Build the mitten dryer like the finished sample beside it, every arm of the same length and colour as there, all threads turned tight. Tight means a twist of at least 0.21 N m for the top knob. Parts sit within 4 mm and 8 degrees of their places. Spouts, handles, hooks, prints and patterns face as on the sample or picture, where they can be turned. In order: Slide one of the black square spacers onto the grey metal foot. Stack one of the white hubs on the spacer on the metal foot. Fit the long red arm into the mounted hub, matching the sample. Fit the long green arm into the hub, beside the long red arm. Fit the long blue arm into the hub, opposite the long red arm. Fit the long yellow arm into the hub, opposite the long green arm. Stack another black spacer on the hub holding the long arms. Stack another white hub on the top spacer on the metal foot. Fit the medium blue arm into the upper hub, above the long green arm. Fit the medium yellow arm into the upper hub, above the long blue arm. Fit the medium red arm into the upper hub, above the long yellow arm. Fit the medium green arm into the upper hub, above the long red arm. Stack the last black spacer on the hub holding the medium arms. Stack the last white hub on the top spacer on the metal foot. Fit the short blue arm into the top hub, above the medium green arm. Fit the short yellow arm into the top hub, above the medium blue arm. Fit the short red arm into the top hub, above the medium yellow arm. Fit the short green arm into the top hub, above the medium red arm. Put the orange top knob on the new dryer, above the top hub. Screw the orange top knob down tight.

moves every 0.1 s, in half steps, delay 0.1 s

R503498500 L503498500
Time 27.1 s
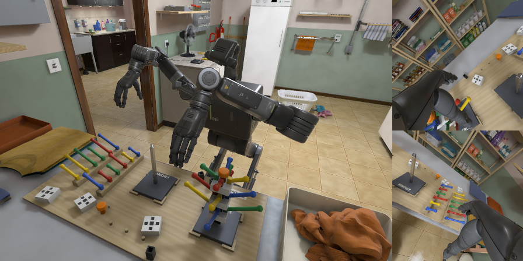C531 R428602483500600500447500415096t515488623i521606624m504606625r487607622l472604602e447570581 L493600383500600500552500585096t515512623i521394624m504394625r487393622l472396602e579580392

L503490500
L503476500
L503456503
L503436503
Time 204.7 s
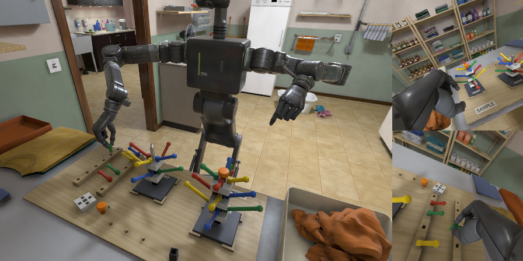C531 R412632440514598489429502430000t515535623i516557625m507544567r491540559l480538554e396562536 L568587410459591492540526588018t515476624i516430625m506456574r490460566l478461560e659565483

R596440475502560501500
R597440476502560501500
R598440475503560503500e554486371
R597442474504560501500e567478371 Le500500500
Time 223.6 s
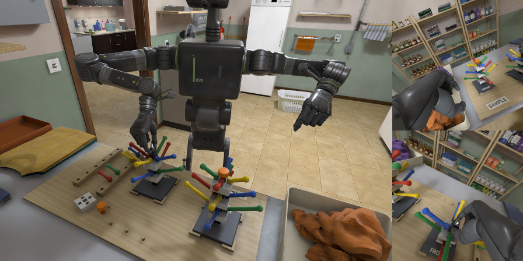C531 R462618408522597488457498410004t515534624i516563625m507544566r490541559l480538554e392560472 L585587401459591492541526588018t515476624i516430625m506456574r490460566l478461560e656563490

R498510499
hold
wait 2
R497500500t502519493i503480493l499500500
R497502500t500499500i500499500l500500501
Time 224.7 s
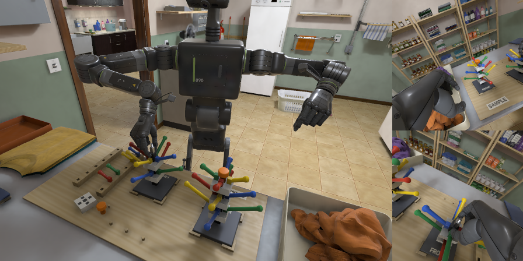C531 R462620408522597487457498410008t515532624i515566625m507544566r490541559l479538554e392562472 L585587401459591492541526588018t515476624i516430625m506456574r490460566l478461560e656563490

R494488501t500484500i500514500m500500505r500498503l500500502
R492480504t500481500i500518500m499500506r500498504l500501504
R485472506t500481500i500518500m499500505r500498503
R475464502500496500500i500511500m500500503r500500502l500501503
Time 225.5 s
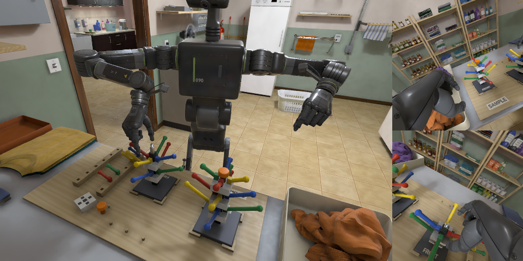C531 R455610407522597490464498407047t515504624i515590626m506543574r490539564l479539559e388557480 L585587401459591492541526588018t515476624i516430625m506456574r490460566l478461560e656563490

R429506441502448510500r500501501e493490518
R424532448501446511500e495496512
R419550459498446512500
R420562471498448512500
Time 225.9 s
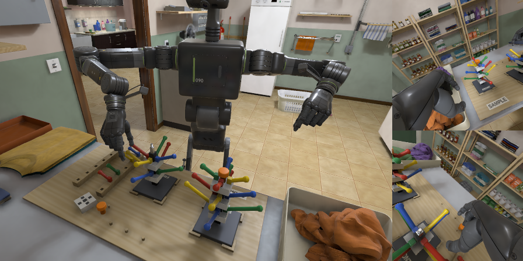C531 R441612396517598499497499400048t515504624i515590626m506543574r490540566l479539559e386555485 L585587401459591492541526588018t515476624i516430625m506456574r490460566l478461560e656564490

R419570475497448510500
R424570476497448510500
R424570476497450510500
R424570476494448511500
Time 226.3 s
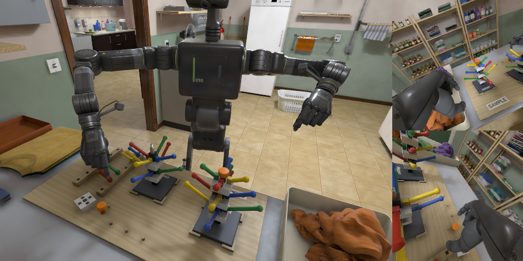C531 R425625391510599503533499406048t515504624i515590626m506543574r490540566l479539559e387559483 L585587401459591492541526588018t515476624i516430625m506456574r490460566l478461560e656563490

R421570476494448511500
R427570479494452511500
R440566482494460508500
R458558488495472506500
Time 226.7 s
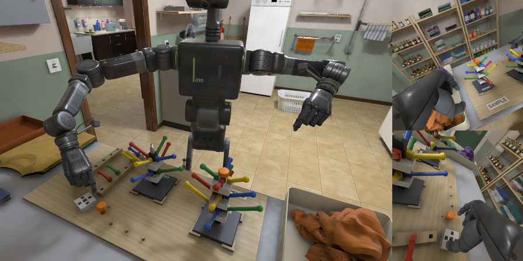C531 R409640386503600502564500423048t515504624i515590626m506543574r490540566l479539559e391569475 L585587401459591492541526588018t515476624i516430625m506456574r490460566l478461560e656563490

R472548493497482503500
R487534497497490503500
R496520499
R499508502
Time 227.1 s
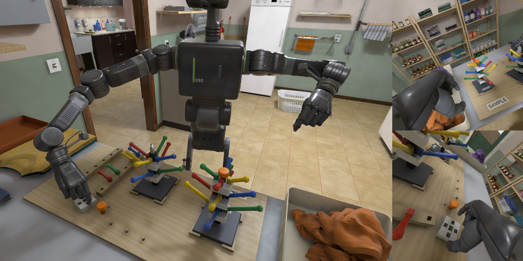C531 R403651384501600500575500433048t515504624i515590626m506543574r490540566l479539559e397577468 L585587401459591492541526588018t515476624i516430625m506456574r490460566l478461560e656563490

R499502502
hold
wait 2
R500502500t500505500i500496500
R500508500t500506500
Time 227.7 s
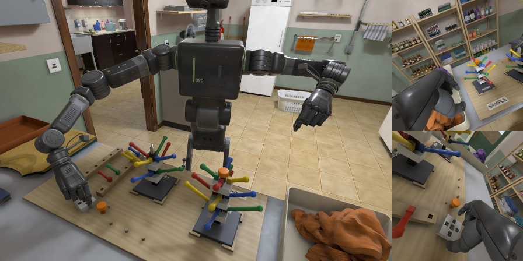C531 R403652384500600500575500434047t515504624i515590626m506543574r490540566l479539559e397578468 L585587401459591492541526588018t515476624i516430625m506456574r490460566l478461560e656563490

R500516503i500496500
R500520503501500498500t500505500i500496500
R499520502t500504500i500496500
R500514500t500504500i500496500
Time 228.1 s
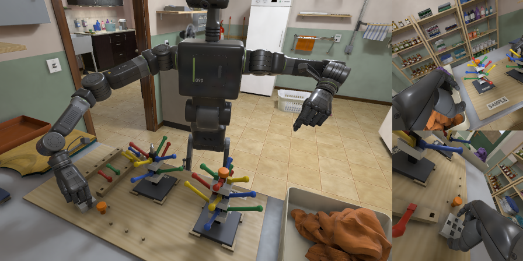C531 R403656384500600500575500434038t515511624i515584626m506543574r490540566l479539559e398579467 L585587401459591492541526588018t515476624i516430625m506456574r490460566l478461560e656563490

Rt500503500i500495500e501496496
Rt500504500i500495500
R499498502t500505500i500494500
Rt501522497i501479497m500500497r500500498l500500498
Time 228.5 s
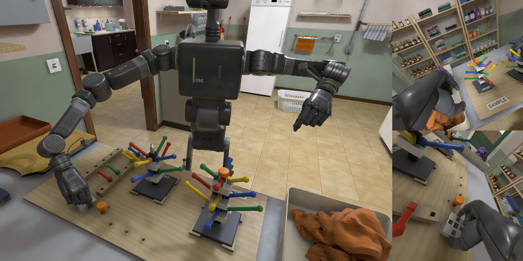C531 R403657384500600500575500434034t515513624i515580626m506543574r490540566l479539559e399580466 L585587401459591492541526588018t515476624i516430625m506456574r490460566l478461560e656564490

Rt503536491i504465491r500500497l501500497
Rt504541487i505461487m500500497
Rt504542486i505459485m500500497r500500497l501501497
Rm500500497r500500497
Ri501458485m500500497l500500498
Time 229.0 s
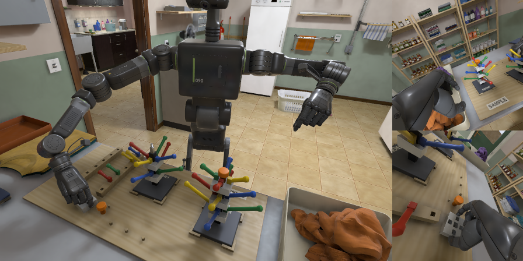C531 R403657384500600500575500434031t514516624i521579626m506544570r490540562l479540556e399580466 L585587401459591492541526588018t515476624i516430625m506456574r490460566l478461560e656564490

Rt507541486m500500497r500500497l500500498
hold
R500498503t509542486m500500497r500501497l500501498
hold
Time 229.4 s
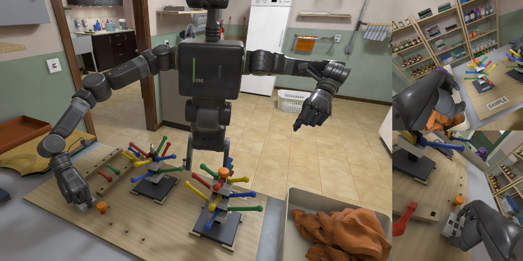C531 R403657384500600500575500434031t514515624i515579625m506544567r491540559l479540553e399580466 L585587401459591492541526588018t515476624i516430625m506456574r490460566l478461560e656564490

Ri506460486m500500497l500501498
Rt504542486m500501498r499501499
hold
Rt501542486m500501499r499501499l500501499
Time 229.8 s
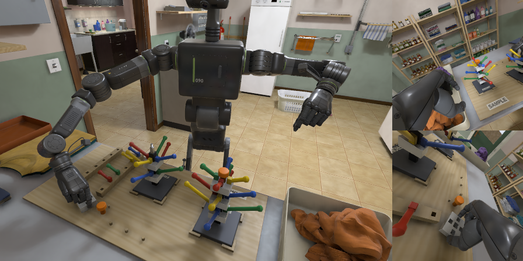C531 R403657384500600500575500434032t519515624i513578625m506545563r490542557l478541551e398580467 L585587401459591492541526588018t515476624i516430625m506456574r490460566l478461560e656564490

Rl502497503
Rl502497503
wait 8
R500494500
R500486500
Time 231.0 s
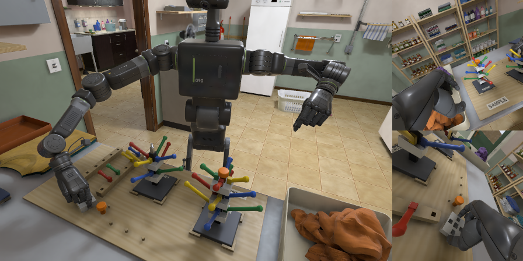C531 R403657384500600500575500434032t519515624i513578625m506545563r490542557l480538554e398580467 L585587401459591492541526588018t515476624i516430625m506456574r490460566l478461560e656564490

R502472501
R505458504500502500500
R516444508500506500500
R533436514500512500500
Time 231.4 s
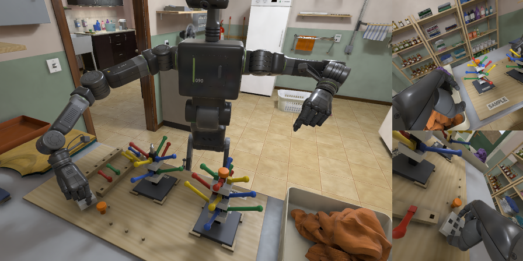C531 R403652385500600500575500433032t519515624i514579625m506545563r490542557l480538554e396577469 L585587401459591492541526588018t515476624i516430625m506456574r490460566l478461560e656564490

R552426522500520500500
R565422528500526500500e466442550
R574420533500528500500e472440550
R580420535500528497500
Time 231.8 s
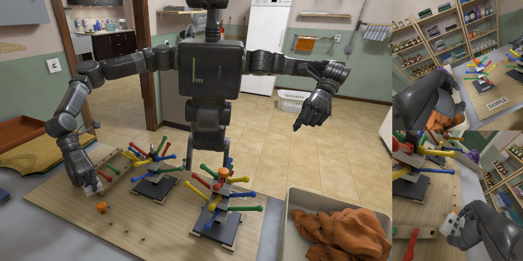C531 R412638388499600500565500424032t519515624i514579625m506545563r490542557l480538554e389567478 L585587401459591492541526588018t515476624i516430625m506456574r490460566l478461560e656564490

R581420533500530497500
R581418533501532498500
R581418533501532498500
R580420532501530498500
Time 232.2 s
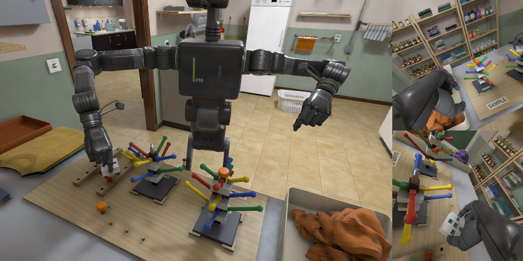C531 R429622395500600499548500412032t519515624i514579625m506545563r490542557l480538554e386558486 L585587401459591492541526588018t515476624i516430625m506456574r490460566l478461560e656563490

R580422532501530498500
R578424531501534498500
R574434527501540498500e512468466
R567448522501548498500e522464448
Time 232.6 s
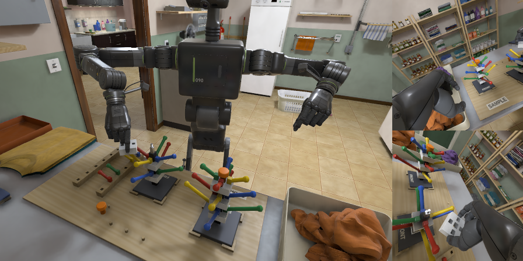C531 R445606402500600499528499404032t519515624i514579625m506545563r490542557l480538554e386553485 L585587401459591492541526588018t515476624i516430625m506456574r490460566l478461560e656563490

R558466517501558498500
R552482512501566498500
R540498507501564498500
R532508505500556500500
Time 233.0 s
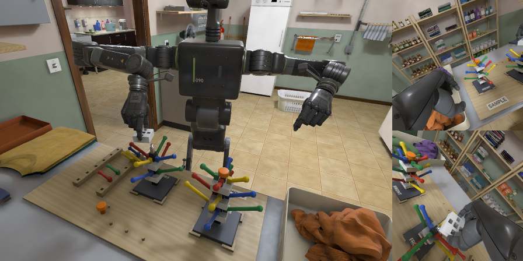C531 R458598406500600499489500401032t519515624i514579625m506545563r490542557l480538554e392546473 L585587401459591492541526588018t515476624i516430625m506456574r490460566l478461560e656564490

R520518504500540500500
R512520502500524500500
R503518503501512498500e514500483
R499512502
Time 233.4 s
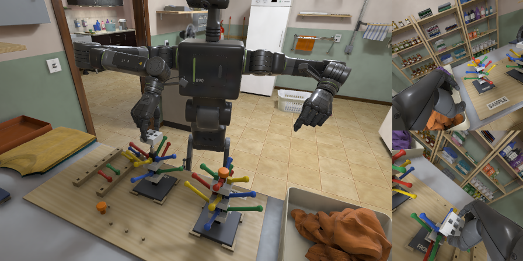C531 R463601407500600499460499408032t519515624i514579625m506545563r490542557l480538554e399546461 L585587401459591492541526588018t515476624i516430625m506456574r490460566l478461560e656563490

hold
hold
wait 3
R497500500
hold
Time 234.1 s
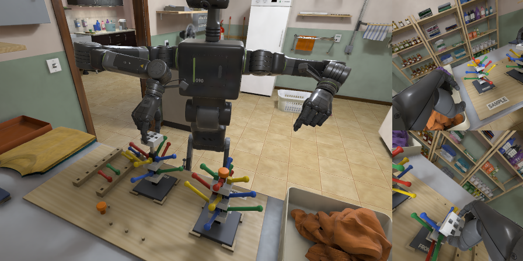C531 R463603407501600500458500409032t519515624i514579625m506545563r490542557l480538554e400546460 L585587401459591492541526588018t515476624i516430625m506456574r490460566l478461560e656564490

hold
R497498500
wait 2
R497500500500498500500
R496502502502494501500
R496506502502488501500
R495508503502482501500
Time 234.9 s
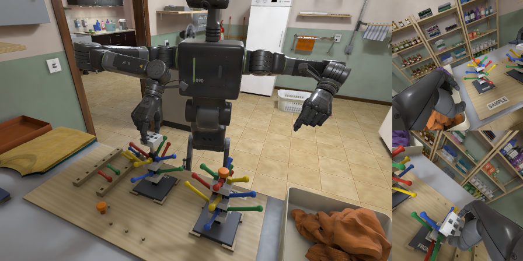C531 R463603407500600500461500408032t519515624i514579625m506545563r490542557l480538554e399546461 L585587401459591492541526588018t515476624i516430625m506456574r490460566l478461560e656564490

R495512503502484501500
R496514502502490501500
R497518500500494500500
R497520500
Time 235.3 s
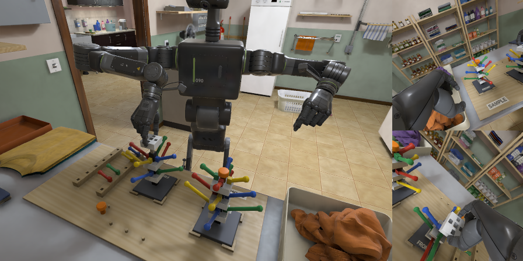C531 R462606408499600501470501405032t519515624i514579625m506545563r490542557l480538554e398548463 L585587401459591492541526588018t515476624i516430625m506456574r490460566l478461560e656564490

R497522500
R497522500
R497522500
R498520499
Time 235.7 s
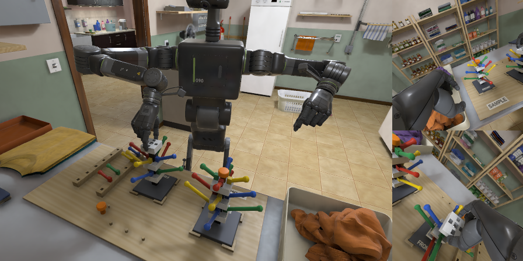C531 R462611408499600501471501404032t519515624i514578625m506545563r490542557l480538554e397550463 L585587401459591492541526588018t515476624i516430625m506456574r490460566l478461560e656564490

R498516499
R497510500
hold
hold
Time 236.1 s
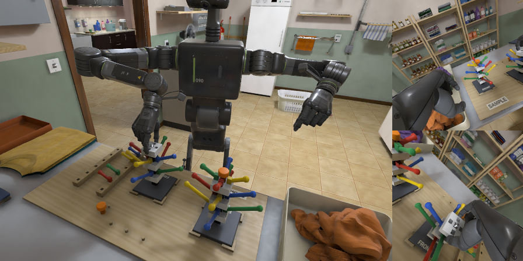C531 R462614408499600501471501404032t519515624i514578625m506545563r490542557l480538554e397552463 L585587401459591492541526588018t515476624i516430625m506456574r490460566l478461560e656564490

hold
R497500500t500522496i503479496l500500501
R497502500t501500500i500499500l500500501
Rt500499500i500501500l501500500
Rt500499500i500501500l501500500
R500498500t499499500i500502500
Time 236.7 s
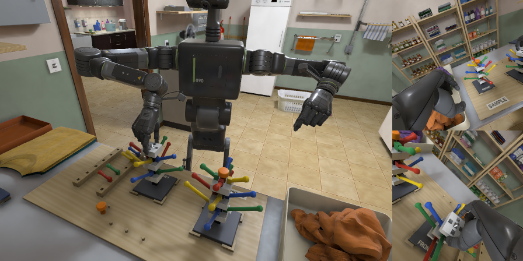C531 R462614408499600501471501404035t519512625i514580625m506545563r490542557l479538554e397553463 L585587401459591492541526588018t515476624i516430625m506456574r490460566l478461560e656564490

Rt500498500i500502500
R497494500t498492499i500508500m500499504r500498502l500500502
R493488502t497493500i501508500m500498507r500499506
R489478504t497495500i501505500m500499509r500499506l500501504e493480512
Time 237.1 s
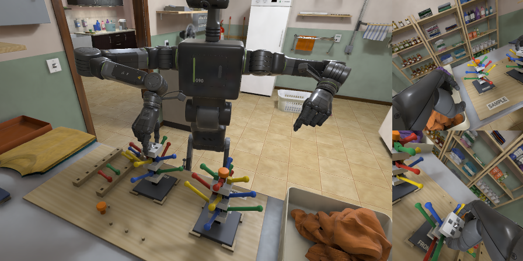C531 R462613408499600501471501404042t518508624i514586625m506544565r490541558l479538555e397552463 L585587401459591492541526588018t515476624i516430625m506456574r490460566l478461560e656564490

R483470504t498500500i501500500e492478516
R478462505m500501504r500500502l500501503
R475462508m500500502r500500502
R478472508m500500502r500500502
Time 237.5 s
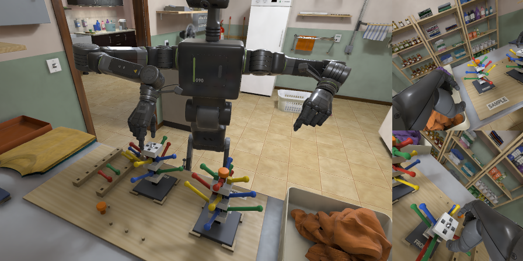C531 R458607408499600501471501404045t515506624i515588625m506544573r490541563l478539558e395549466 L585587401459591492541526588018t515476624i516430625m506456574r490460566l478461560e656563490

R485480506r500500502
R490490502r500500502
hold
R498500499
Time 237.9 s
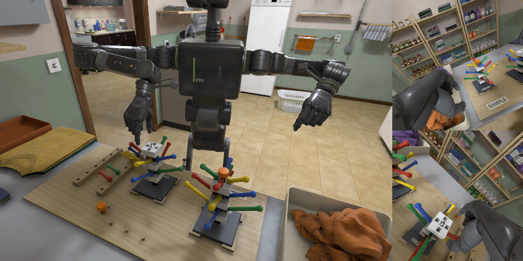C531 R456604409499600501471501404045t515506624i515588625m506543574r490540566l478539559e393547470 L585587401459591492541526588018t515476624i516430625m506456574r490460566l478461560e656563490

hold
hold
B498503496
B491512485
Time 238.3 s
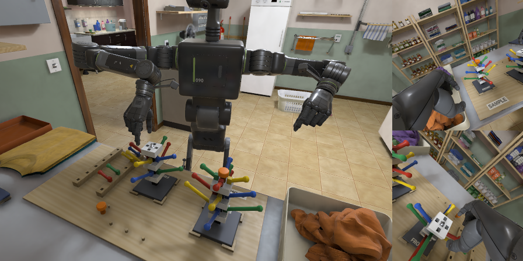C531 R456604409499600501471501404045t515506624i515588625m506543574r490540566l478539559e393547470 L585587401459591492541526588018t515476624i516430625m506456574r490460566l478461560e656563490

B482525469
B474537454
B469545446
B468547444
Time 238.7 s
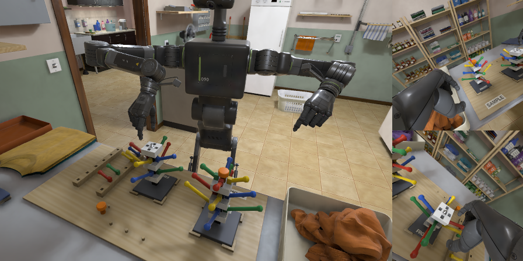C531 R458604422500600501461501408045t515506624i515588625m506543574r490540566l478539559e401547485 L586587400459591496550526583018t515476624i516430625m506456574r490460566l478461560e665564484

B470544447
B475536456
B483525469
B493511486
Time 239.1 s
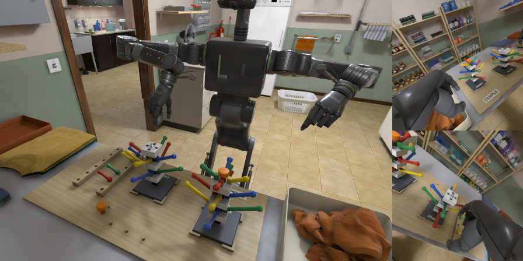C531 R469603440499600501448500414045t515506624i515588625m506543574r490540566l478539559e420548512 L592587401458591502561526575018t515476624i516430625m506456574r490460566l478461560e680563471

hold
hold
hold
hold
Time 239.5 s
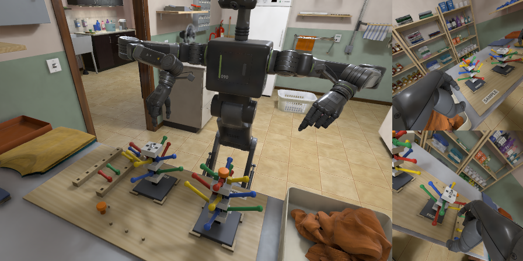C531 R467604441500600501447501415045t515506624i515588625m506543574r490540566l478539559e423548517 L589587400459591503562525574018t515476624i516430625m506456574r490460566l478461560e682563467

hold
hold
hold
hold
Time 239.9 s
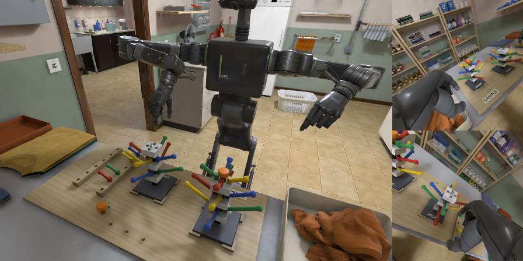C531 R469604441499600501447501415045t515506624i515588625m506543574r490540566l478539559e423547516 L591587400458591503562526574018t515476624i516430625m506456574r490460566l478461560e683563468

hold
R490508502t499506500i500495500
R482518506498500499500t499511500i500489500
R467534509498498496500t500512500i501488500
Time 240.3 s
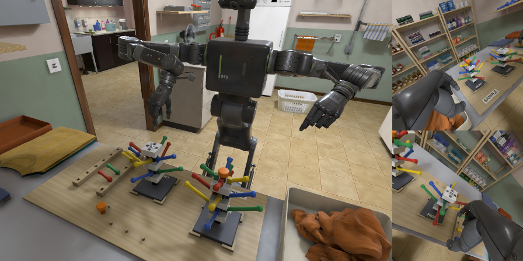C531 R468605441499600501447501415041t515508624i515585625m506543574r490540566l478539559e423548516 L591587400458591503562526574018t515476624i516430625m506456574r490460566l478461560e683563468

R453548513498496496500t500511500i500488500
R439562517497496495500t500509500i500493500
R429570520495496493500t500508500i500495500
R427574520495498493500t500502500i500496500
